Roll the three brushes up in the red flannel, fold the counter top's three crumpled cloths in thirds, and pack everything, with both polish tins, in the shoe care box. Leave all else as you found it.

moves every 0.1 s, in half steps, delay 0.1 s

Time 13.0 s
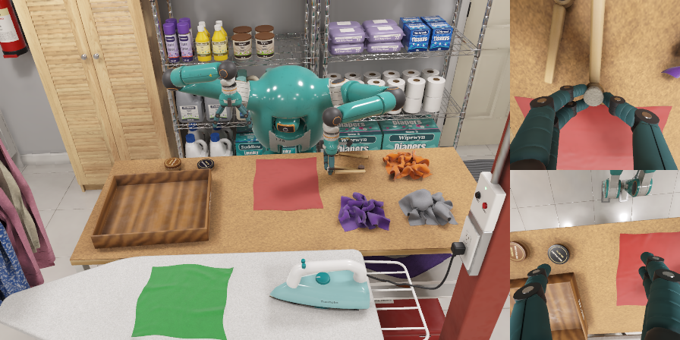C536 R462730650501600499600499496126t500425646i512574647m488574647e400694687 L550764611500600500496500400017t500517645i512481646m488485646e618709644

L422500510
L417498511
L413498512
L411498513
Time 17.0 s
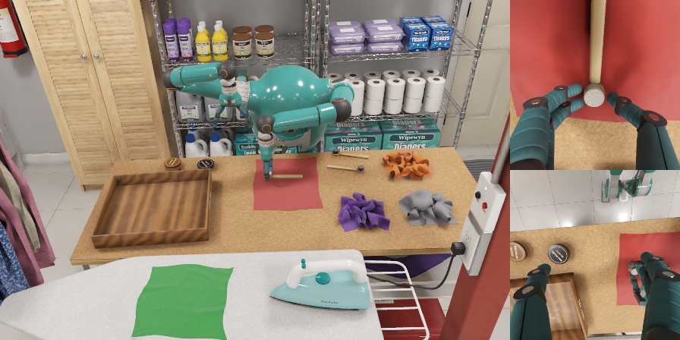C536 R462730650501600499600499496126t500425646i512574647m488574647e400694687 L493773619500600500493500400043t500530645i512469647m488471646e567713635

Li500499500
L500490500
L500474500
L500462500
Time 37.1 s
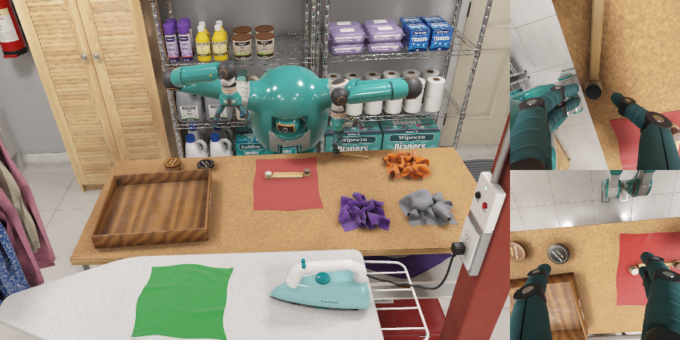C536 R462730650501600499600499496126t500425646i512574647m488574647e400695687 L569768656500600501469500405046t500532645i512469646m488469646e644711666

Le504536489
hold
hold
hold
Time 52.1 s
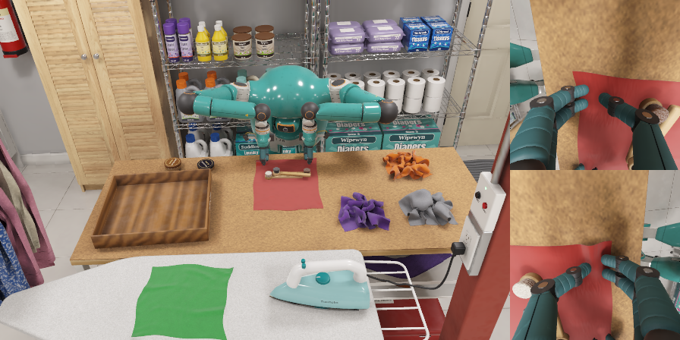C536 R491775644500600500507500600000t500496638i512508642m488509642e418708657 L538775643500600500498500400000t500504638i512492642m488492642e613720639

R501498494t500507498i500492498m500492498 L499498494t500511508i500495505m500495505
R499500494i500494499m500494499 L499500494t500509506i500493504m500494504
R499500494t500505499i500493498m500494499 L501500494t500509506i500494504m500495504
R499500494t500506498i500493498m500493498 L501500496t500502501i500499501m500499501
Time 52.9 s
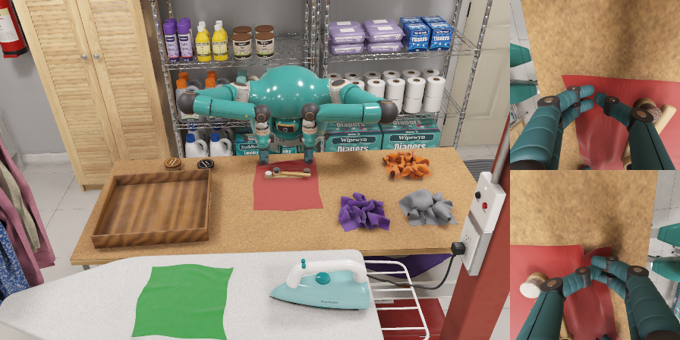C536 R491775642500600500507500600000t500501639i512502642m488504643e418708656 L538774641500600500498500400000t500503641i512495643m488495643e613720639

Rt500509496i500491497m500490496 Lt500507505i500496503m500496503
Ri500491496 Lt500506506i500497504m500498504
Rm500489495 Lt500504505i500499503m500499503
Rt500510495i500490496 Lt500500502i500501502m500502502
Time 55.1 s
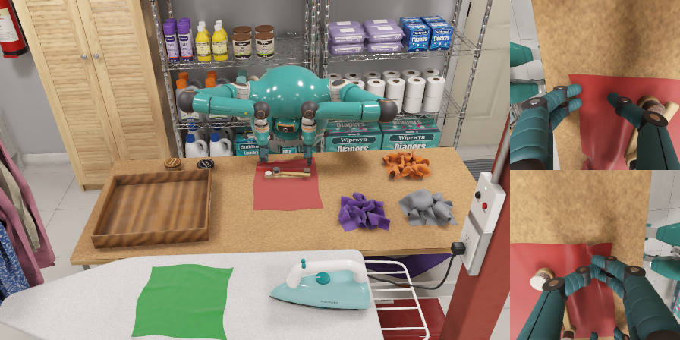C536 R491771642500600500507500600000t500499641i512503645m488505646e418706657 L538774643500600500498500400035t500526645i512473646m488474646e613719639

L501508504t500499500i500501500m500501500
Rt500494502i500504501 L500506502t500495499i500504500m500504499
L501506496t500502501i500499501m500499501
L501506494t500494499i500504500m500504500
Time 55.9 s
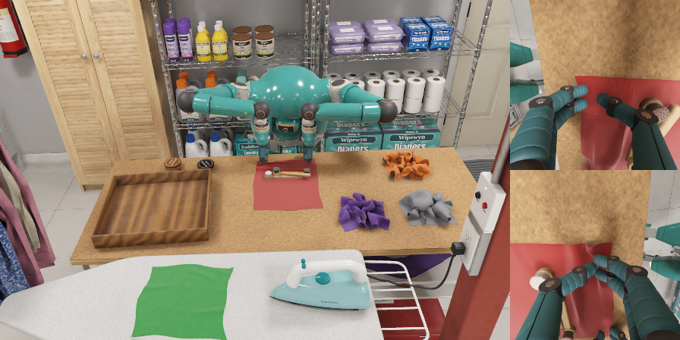C536 R491771642500600500507500600000t500497642i512504645m488504645e418706657 L538775643500600500498500400000t500504638i512488642m488489643e613720639

Rt500514492i500488494m500488494 Lt500513507i500492504m500492504
Rt500507497i500494497m500493497 L499500496t500510507i500494504m500494504
Rt500500501i500499500m500499500 L499500494t500511506i500494504m500494504
Rt500495503i500504502m500503502 L501504496t500503502
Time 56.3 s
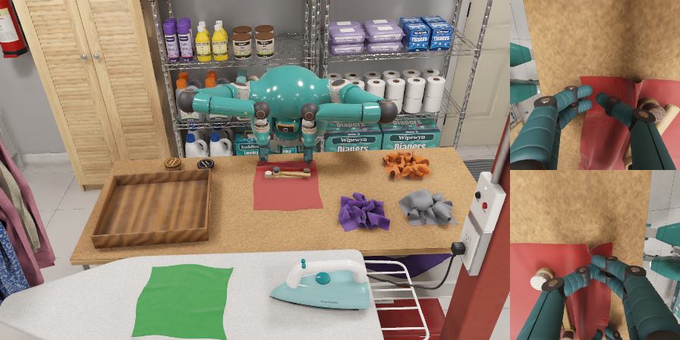C536 R491771642500600500507500600000t500498642i512504645m488504645e418706657 L538774641500600500498500400006t500511644i512487645m488488645e613720639

L501506496t500495499i500503500m500503500
Rt500496501 L501506496t500487494i500510496m500510496
Ri500501500m500501500 L501506494t500482491i500514494m500514494
Rt500501499i500498499m500498499 L501506494t500485492i500514495m500514495
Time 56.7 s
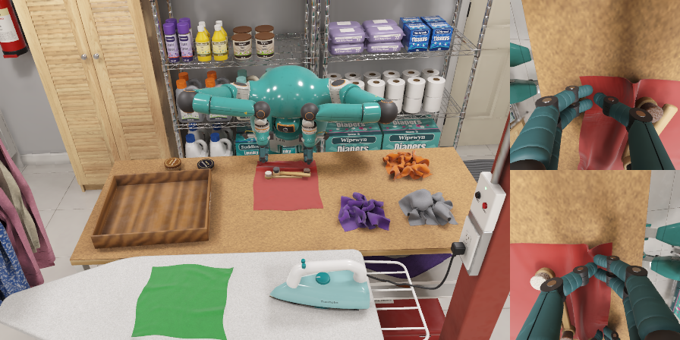C536 R491771642500600500507500600000t500494644i512506646m488506646e418706657 L538775641500600500498500400000t500502640i512493643m488494643e613720639

Rt500511495i500491496m500491496 L499502496m500510496
Rt500519489i500484492m500485492 L499502496i500509497
Rt500516491i500486493m500487493 Lt500490495i500510496m500510496
Rt500508496i500493497m500493497 Lt500509506i500495504m500495504
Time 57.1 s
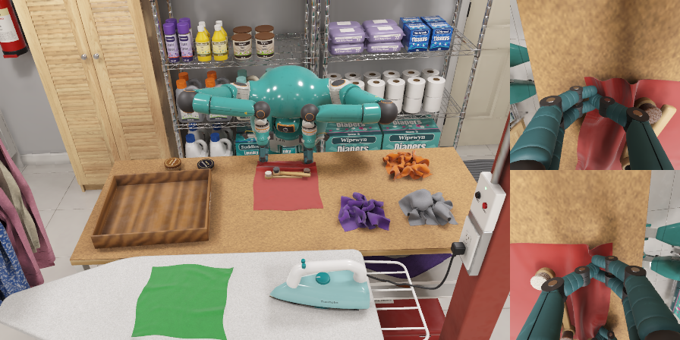C536 R491771642500600500507500600000t500499641i512503645m488503645e418706657 L538775640500600500498500400000t500500640i512495643m488495643e613720639

Rt500501500i500499500m500499500 Lt500506506i500498504m500498504
Rt500495502i500503501m500503501
Lt500500502i500501502m500501502
Rt500497501 Lt500498501i500502501m500502501
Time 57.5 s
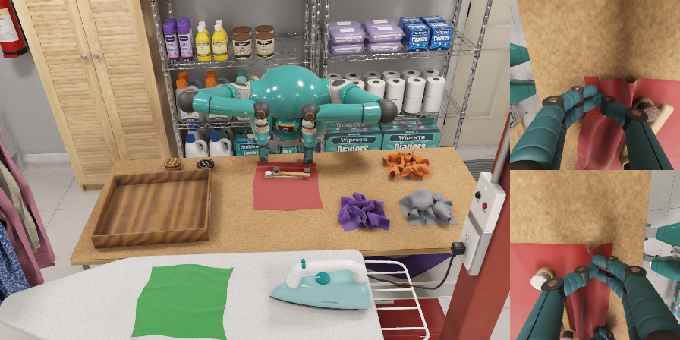C536 R491771642500600500507500600000t500495643i512505646m488505646e418706657 L538774640500600500498500400000t500504644i512495646m488495646e613720639

L500504500t500498501i500503501m500503501
Rt500502499i500498499m500498499 L500500500t500497501i500504501m500504501
Rt500511495i500491496m500491496 L500496500i500504500m500504500
Rt500518490i500485493m500485493 L500490500t500491495i500507496m500507496
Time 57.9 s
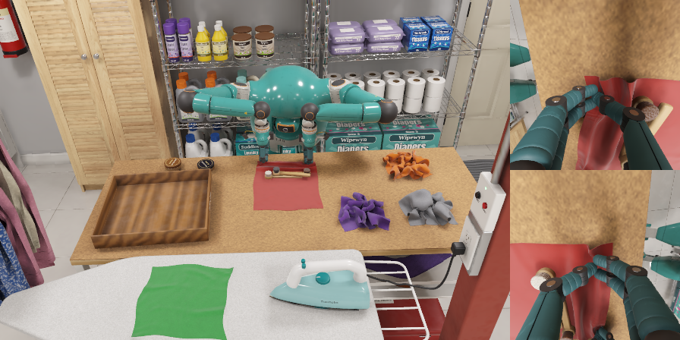C536 R491771642500600500507500600000t500496643i512504645m488504645e418706657 L538774640500600500498500400000t500504646i512496648m488496648e613719639

Rt500516491i500487493m500487493 L500486500t500481489i500515492m500515492
Rt500508496i500493497m500493497 L500486500t500475485i500520489m500520489
Rt500501499i500499499m500499499 L500488500t500477486i500519490
Rt500496502i500503502m500503502
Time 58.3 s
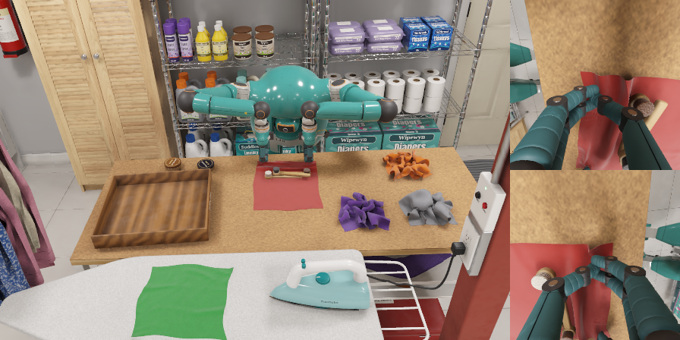C536 R491771642500600500507500600000t500497642i512504645m488504645e418706657 L538771640500600500498500400000t500500644i512498646m488498646e613718639

Ri500503501m500503501 Lt500505501i500498500m500498500
hold
Ri500501500m500501500
Lt500499499i500502499m500502499
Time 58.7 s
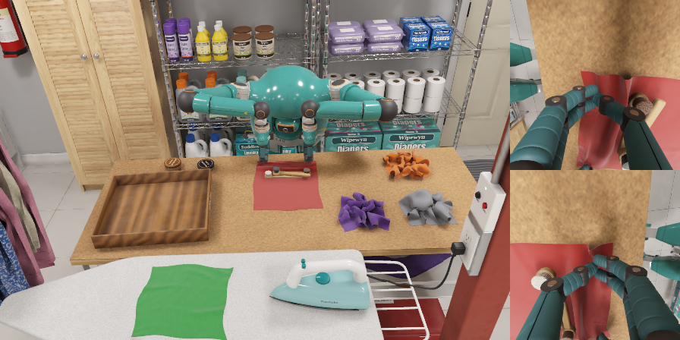C536 R491771642500600500507500600000t500495644i512506646m488506646e418706657 L538771640500600500498500400000t500503645i512496646m488496646e613718639

Rt500505498i500496498m500496498 Lt500495498i500505498m500505498
Rt500513493i500489495m500489495 Lt500498499i500503499m500503499
Rt500519489i500484492m500484492 Lt500501500i500501500m500501500
Rt500513493i500489495m500489495 Li500499500
Rt500505497i500495498m500495498 Li500500499m500500499
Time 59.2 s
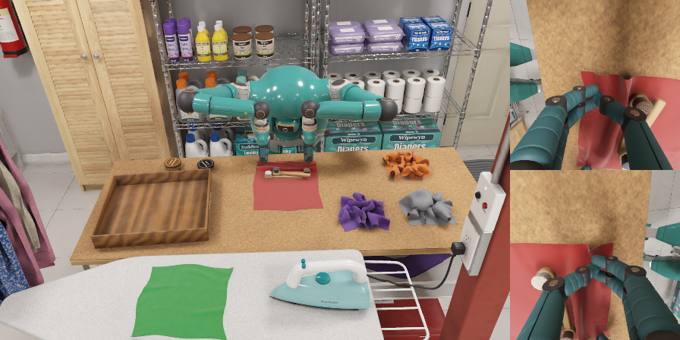C536 R491771642500600500507500600000t500499642i512503645m488503645e418706657 L538771640500600500498500400000t500504645i512496646m488497647e613718639

Rt500498500i500500501m500501500 Li500500499
Rt500496501i500503501m500503501 Lt500499500i500501500m500501500
Rt500497501 Lt500499500m500502500
Li500502500
Rt500495502i500504501m500504501 L500500498t500503500i500498500m500498500
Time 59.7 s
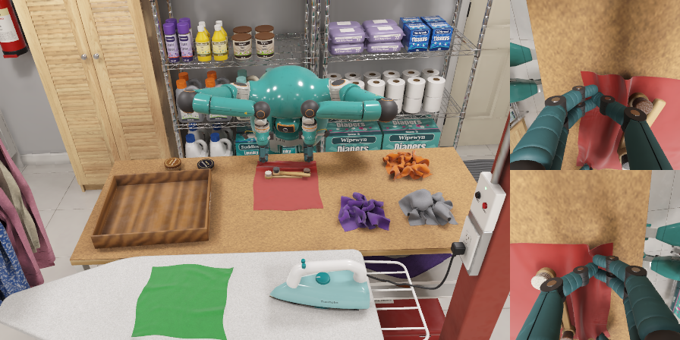C536 R491771642500600500507500600000t500495643i512506646m488506646e418706657 L538771640500600500498500400000t500504645i512496646m488497647e613718639

Rt500487502i500512501m500512501 L499500496t500513501i500488501m500488501
Rt500480502i500519501m500519501 L501500494t500519501i500481501m500484500
Rt500481501i500518501m500518501 Lt500521500i500481500m500479500
R502500500i500512500m500512500 L501500496t500514500i500485500
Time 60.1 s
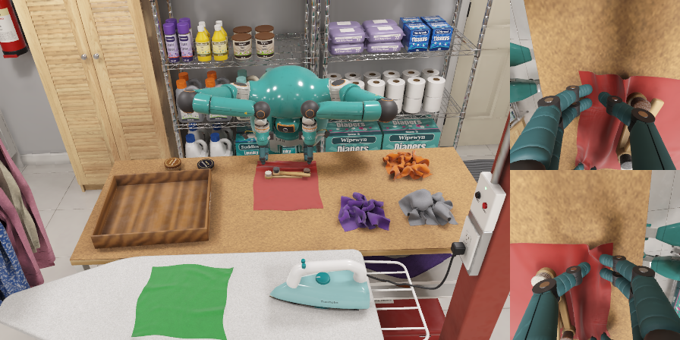C536 R491771642500600500507500600026t500478645i512521647m488521647e418706657 L538771639500600500498500400020t500520646i512482647m488483647e613718639

L501500494t500507500i500492500m500491500
Rt500499500 Li500496500
R500500498 L499502496
L499502496500502500500
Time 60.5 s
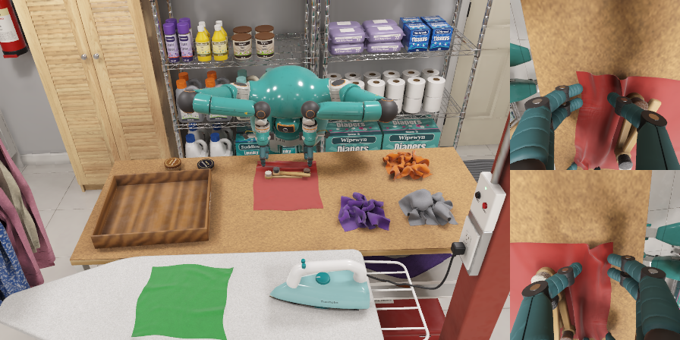C536 R491771642500600500507500600036t500473645i512526647m488526647e418706657 L538771638500600500498500400035t500527646i512474647m488474647e613718639

R500502500
L500500498
L500500498
L500502498
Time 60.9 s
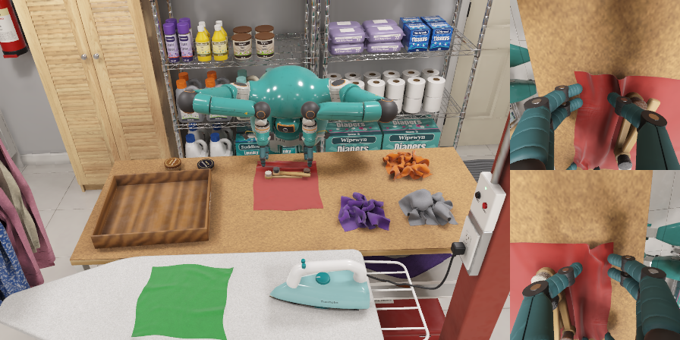C536 R491771642500600500507500600036t500473645i512526647m488526647e418706657 L538771637500600500497500400036t500527646i512474647m488474647e613718639

R500502500
R500504500 L500502500
R500506500 L500504500
R500508500 L500508500
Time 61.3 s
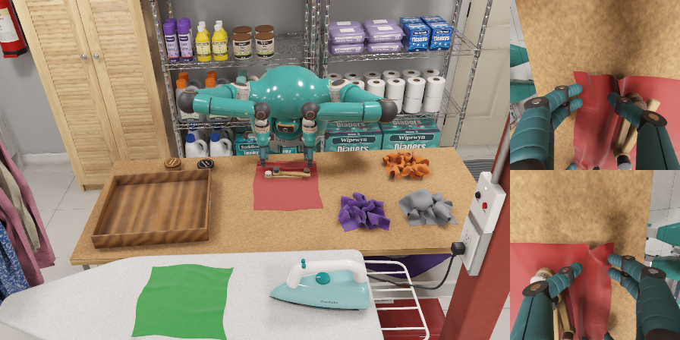C536 R491772642500600500507500600036t500473645i512526647m488526647e418707657 L538772637500600500497500400036t500527646i512474647m488474647e613719639

R500510500 L500512500
R500514500 L500514500
R500514500 L500514500
R500510500 L500510500
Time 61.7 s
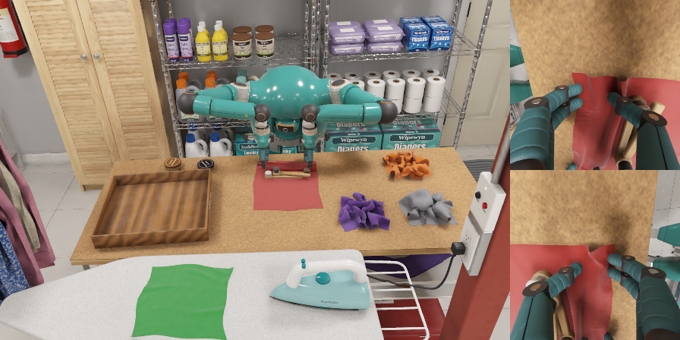C536 R491774642500600500507500600036t500473645i512526647m488526646e418708656 L538774637500600500497500400035t500527646i512474647m488475647e613720639

hold
Lm500499500
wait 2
Rt500501500i500499500 Lt500498499i500501500
Rt500506498i500496499m500496499 Lt500494498i500504499m500503499
Rt500510497i500492498m500493498 Lt500490498i500507499m500506499
Rt500512497i500490498m500491498 Lt500489497i500509498m500508498
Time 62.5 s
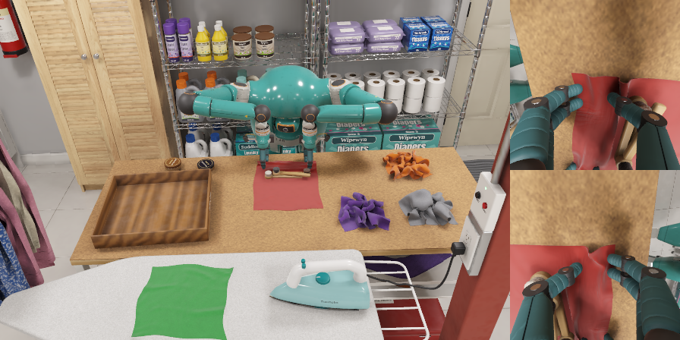C536 R491774642500600500507500600030t500477644i512524646m488524646e418708656 L538774638500600500497500400030t500523644i512475646m488476646e613720639

Lm500507499
Lt500496499
Rt500500501i500498501m500497501 Lt500500501i500503500
R500502498t500498502i500500501m500499501 Lt500502502i500501501m500501501
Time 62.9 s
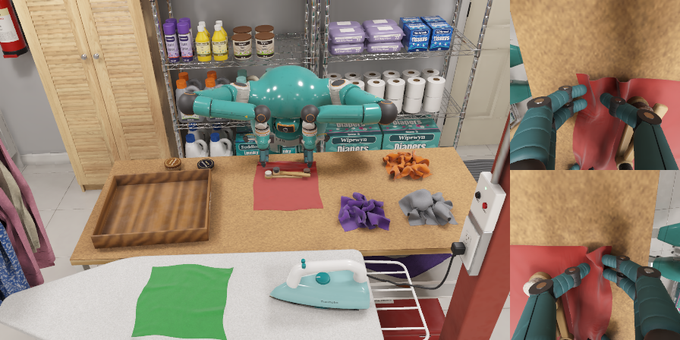C536 R491775642500600500507500600015t500485642i512517645m488518645e418708656 L538774638500600500497500400017t500515643i512482645m488481645e613720639

hold
Rt500501500i500499500m500498500 L502504498t500497500i500503500m500504500
Ri500498500m500497500 Lt500495498i500504499m500505499
Rt500506498i500495499m500494499 Lt500490497i500508498m500509498
Rt500508497i500493498m500492498 Lt500491497i500509498m500510498
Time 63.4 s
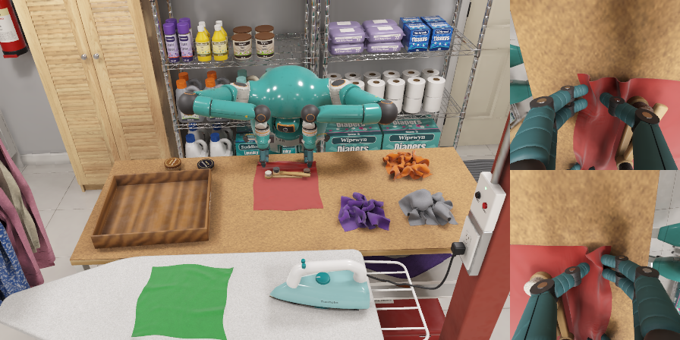C536 R491775642500600500507500600014t500485643i512516645m488517645e418708656 L538774638500600500497500400010t500512642i512485645m488484645e613720639

Rt500514494i500488496m500487496 Lt500488495i500511497m500512497
Rt500512495m500489496 Li500509497m500510497
Ri500490497m500492498 Lt500495499i500506499m500506499
Rt500506499m500494499 Lt500497500
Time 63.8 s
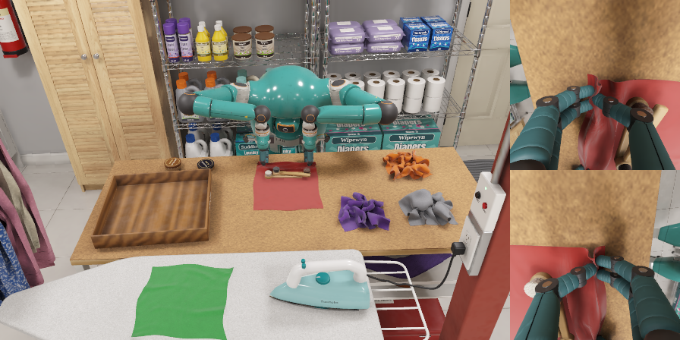C536 R491775642500600500507500600000t500495640i512508643m488507643e418708656 L538775637500600500497500400000t500505641i512492643m488492643e613721639

Rt500506498i500493498
Rt500509496i500491497m500491497 Lt500492497i500508498m500508498
Rt500510495i500489496m500490496 Lt500491496i500509497m500508497
R500502500t500512495m500489496 Lt500487494i500512495m500512495
Rt500512494i500488495 Lt500486493i500513495m500513495
Rt500513494
Ri500487495m500488495 Li500514494m500513494
Rt500513493 Lt500486492m500513494
Ri500487494
Rt500514493i500486494
hold
Rm500488494
R500498498502500500500m500487494 L500500498502500500500
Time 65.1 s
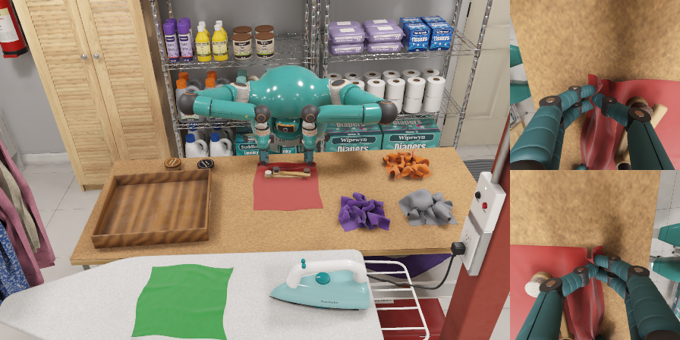C536 R491775642500600500507500600000t500496642i512507645m488506645e418708656 L538774638500600500497500400000t500505642i512492645m488493645e613720639

R499490496504500499500t500515492 L502492498504500499500
R498484492504500499500 L501484496504500499500m500513494
R498482492504500499500i500485493 L501480496504500499500
R498482492504500499500 L499482496504500501500
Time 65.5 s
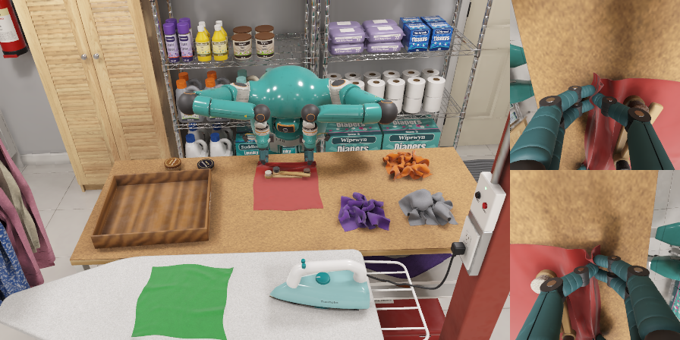C536 R491772640500600503506497600000t500496642i512507645m488506645e418708656 L538772637500600503497503400000t500505642i512492645m488493645e613719639

R498484492506500501500 L499484494504500501500t500485492i500514494
R500484488508500500500 L500486492508500498500
R499484486512500500500 L500486490512502500500m500513494
R499484484514498499500 L499486486514502499500
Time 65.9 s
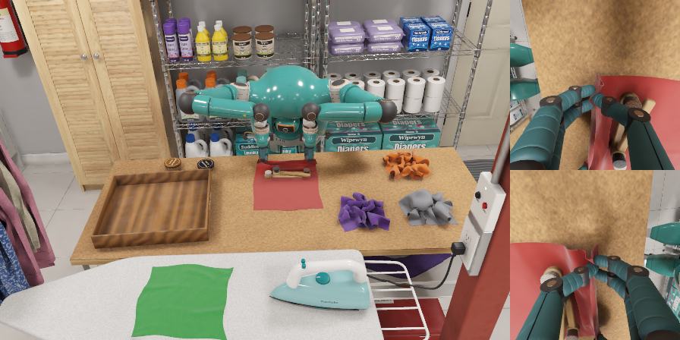C536 R491768638501599510506490599000t500496642i512507645m488506645e419707656 L538768635500599510496510401000t500504642i512492645m488493645e612719639

R499486484514498499500 L499486484514502499500i500515493
R498486482512498500500m500487494 L498486482512502500500m500514493
R498488482512498500500 L498488482512500500500
R498488480514500499500e512500491 L498490480514500499500
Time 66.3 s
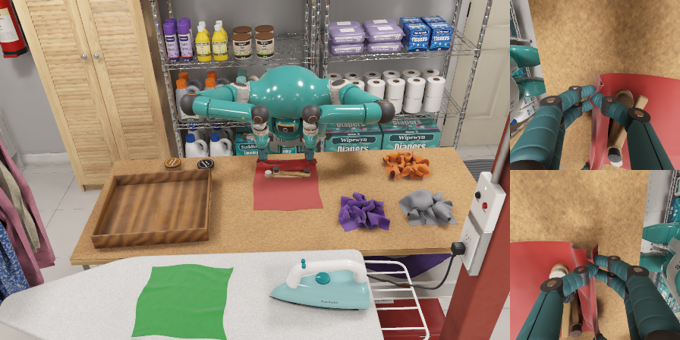C536 R491765635501598519505481598000t500496642i512507645m488505645e421708654 L538765632501598519495519402000t500504642i512493645m488493645e609719638

R497490478516500499500e514498491 L500492480514500499500
R497492476516500499500m500487493 L499494478514500499500
R499492474514500499500 L499494476514500499500e480494494
R498494472515500501500 L499496474516500499500e480490494
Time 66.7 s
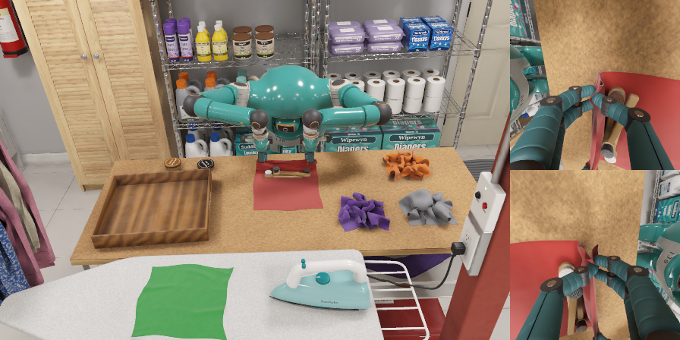C536 R490762629502595531505468595000t500496642i512507645m488505645e425708651 L537763626502595531495531405000t500504642i512493645m488493645e605719636

R496496472515500501500e515504493 L499496476514500499500e476490495
R497502474514500499500e521518483 L497502478514500499500e477494497
R499502476512500500500e521518483 L499502478512500500500e479496496
R497506478512500500500 L499504478512500500500e479496496
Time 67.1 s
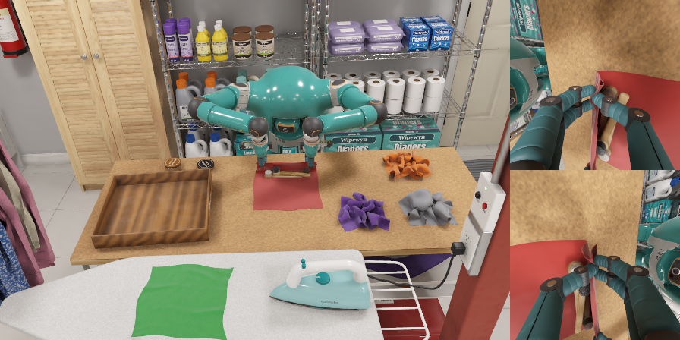C536 R490762624502592540505460591000t500496642i512506645m488505645e430711648 L537763622502591540495540409000t500504642i512493645m488493645e601718635

R497510478512500500500 L500508480512500500500e476498495
R497510476512500500500 L498510480512500500500e476504495
R497514478512500500500 L498512480510500500500e476506495
R499512486508500500500 L499510486506500499500e483504495
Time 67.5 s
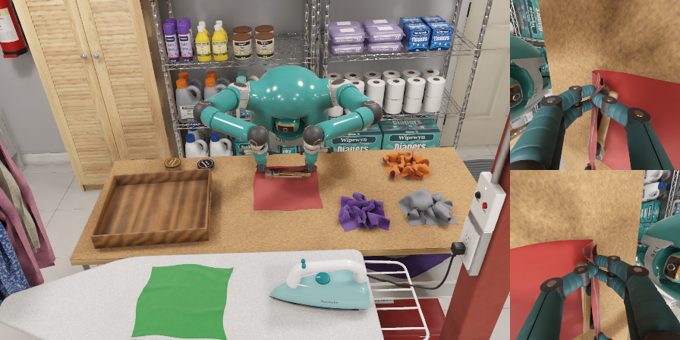C536 R489765619503587549504451587000t500496642i512506645m488505645e435715645 L536765618502587549495549413000t500504642i512493645m488493645e595718634

Le491500498
R500500500 L500500500500500500500
hold
hold
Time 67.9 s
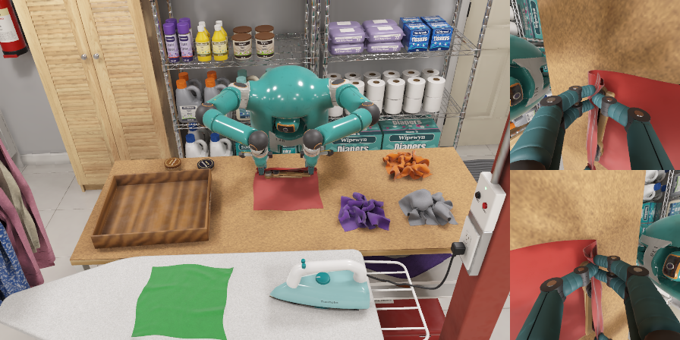C536 R489765619502587550505450587000t500496642i512506645m488505645e436715644 L536766617503587550496550413000t500504642i512493645m488493645e594718634

hold
R499502494 L501502496
R498504490e504502499 L500504490e490490500
R498504488 L499504486e488488500
R498504488 L499502486e485488499
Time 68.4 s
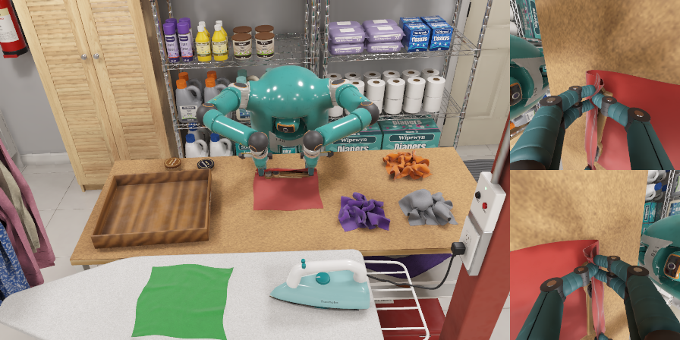C536 R489766617502587550504450587000t500496642i512506645m488505645e437716644 L536766615503587550496550413000t500504642i512493645m488493645e593717634

R500504488 L499504486
R500506488m500487494 L501504485500500500500m500514494
R500506490t500510495i500490495m500492496 L502504489t500490495i500510496m500509496
R498504492t500498500i500500499m500501500 L501504494t500502500i500500499m500499499
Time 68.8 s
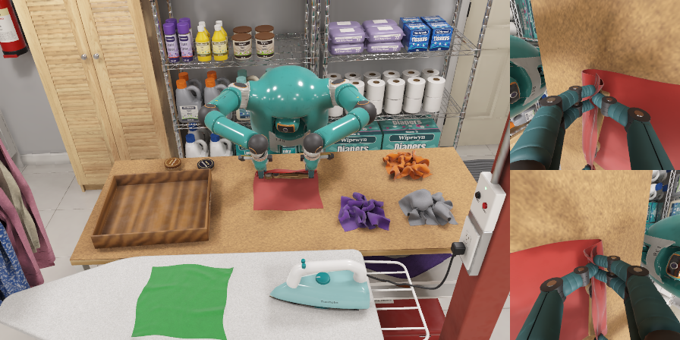C536 R489767614502587550504450587000t500496642i512506645m488505645e439717643 L536767613503587550496550413000t500505642i512493645m488494645e590717634

R499502496t500488503i500508501m500509502 L499504494t500511503i500493501m500492501
R499502496t500489503
R499504494t500484503i500512501m500513501 L501502496t500515503i500489502m500488502
Rt500494501i500506501m500506501 L501502494t500507501i500494501m500494501
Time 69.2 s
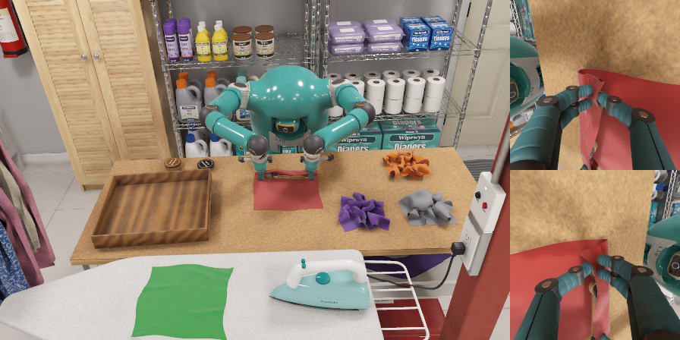C536 R489768613502587550505450587016t500483645i512516646m488515646e440717642 L536768611503587550496550413016t500517645i512485646m488484646e590717633

R501502496t500493500i500507500m500507500 L499504494t500507501i500493501m500493501
R501504494t500497500i500504500 L499504496t500503500i500496500
Rt500495500i500505500m500506500 L499504496t500505500i500495500m500495500
R499502496m500504500 L499502496
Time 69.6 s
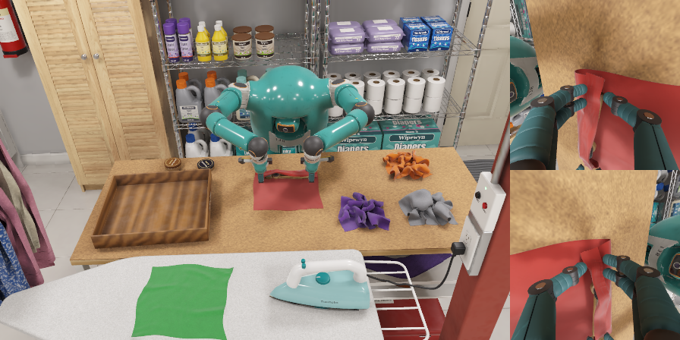C536 R489768612502587550505450587026t500478645i512521646m488521647e441718642 L536768610503587550496550413026t500523646i512479647m488479647e589718633

R499502496 Li500497500
L500500498t500501500
hold
hold
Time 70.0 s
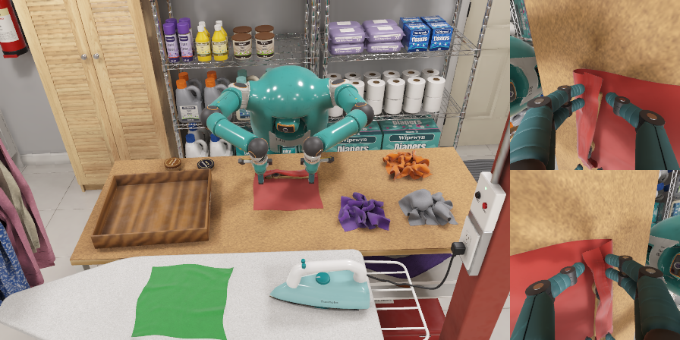C536 R489768612502587550505450587029t500476645i512523647m488523647e441718642 L536768610503587550496550413030t500524646i512477647m488477647e588718633

hold
R499482496496500499500t500497500i500503500m500503500 L501482496494500499500t500503500i500497500m500497500
R500468490490500500500 L500466490488500500500
R499468486486500501500i500503500 L499466486486500501500m500497500
R500478480484500501500 L500478480486500501500
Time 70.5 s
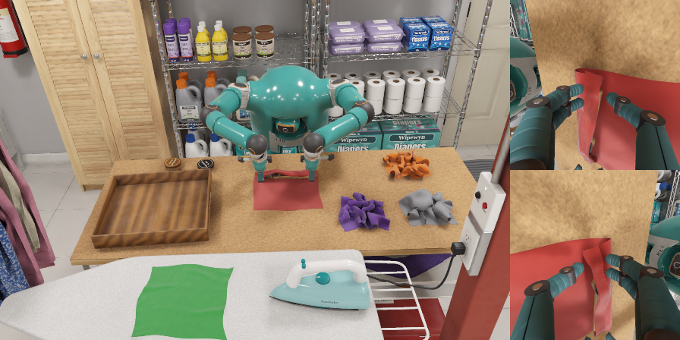C536 R489764610502589545505455589034t500474645i512525647m488525647e440715643 L536764609502589545496545411034t500527646i512475647m488475647e589714634

R498488470482500502500 L500488469484500501500
R500496461480500500500 L500496461480500500500
R500502451478502501500e510488500 L500500451476500501500
R500502443476502501500 L501502445476500501500
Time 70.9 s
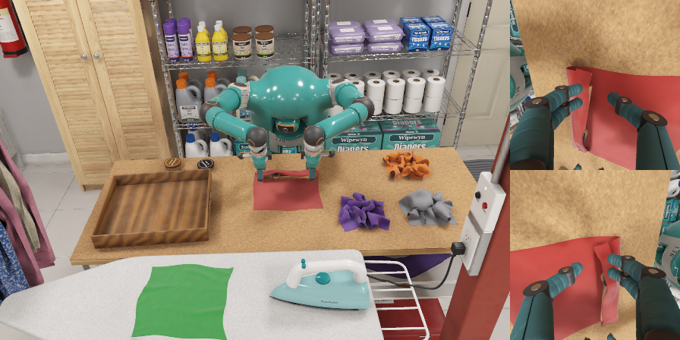C536 R489762603502595532505468595035t500473645i512526647m488526647e442712643 L536762601502595532495532405036t500527646i512474647m488474647e588712635

R501502438476502503500 L500502441478500501500
R499504439478500503500 L499504439478500501500
R501504445478500501500 L501504445476500501500
R501506455478502501500 L500504453478502501500
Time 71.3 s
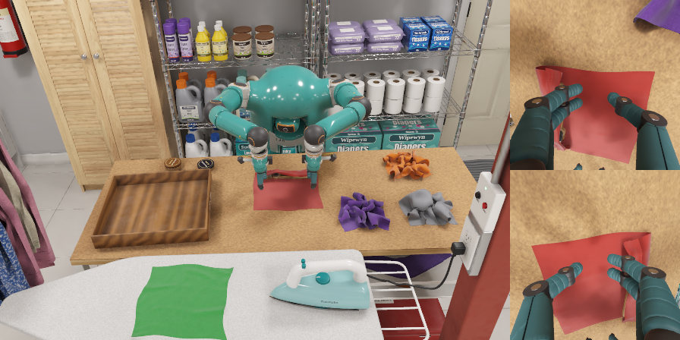C536 R489763588501599514506486599035t500473645i512526647m488526647e446712642 L536763586501599513495513401036t500527646i512474647m488474647e585711634

R501508465482502502500 L498506462484502501500
R498512472490500500500 L497512468490500502500
R499518476494500499500 L501518473492498500500
R500522480494500501500 L501522477494500499500
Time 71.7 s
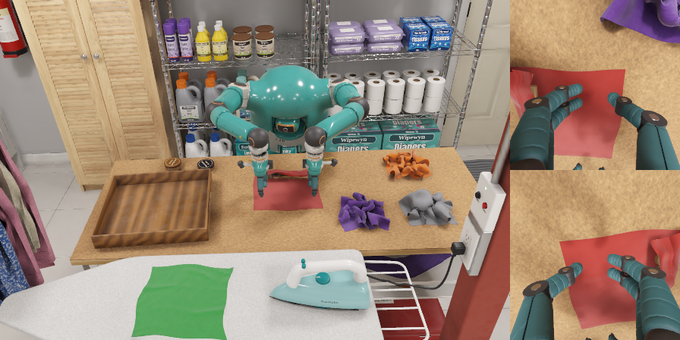C536 R489765581501600505507495600035t500473645i512526647m488526647e447714641 L536765579500600505495505400036t500527646i512474647m488474647e583713634

R501524485492500502500e502504498 L500524482494500501500
R500524490e500500500 L499524486494500501500
R499514494496500501500e496502501 L500516492
hold
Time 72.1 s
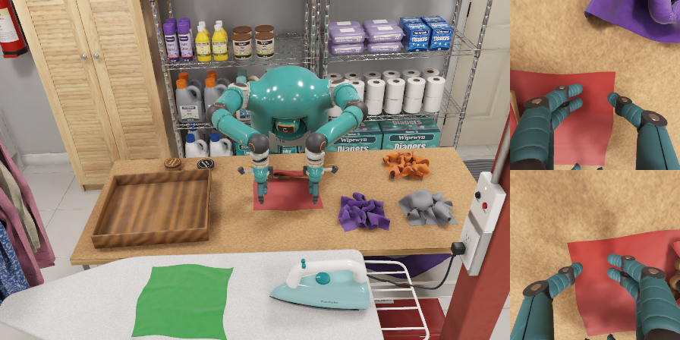C536 R489770578500600501507499600035t500473645i512526647m488526647e448714641 L536770575500600500495500400036t500527646i512474647m488474647e582715633

R500502500
hold
hold
hold
